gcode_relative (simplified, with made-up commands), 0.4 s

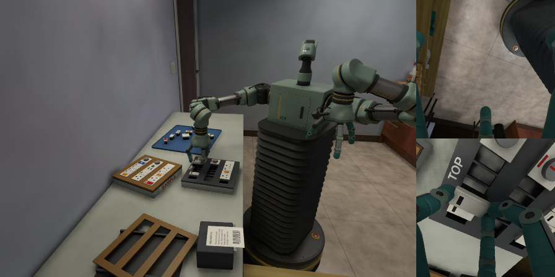R 535 -212 91, 1 -2 -100, -53 85 -3, 29, tips 0 -48 147, 6 7 144, -6 7 145. L 356 280 295, 0 0 -100, 0 -100 0, 142, tips 0 82 147, 71 -41 147, -71 -41 147. Base. Camera 1161 496 658, -62 -65 -43, -72 70 -1

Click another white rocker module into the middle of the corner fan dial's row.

T1 G91 G1 X0.7 Y-0.7 Z-20.6 A-0.4 B0.2 C0.0 S13.3
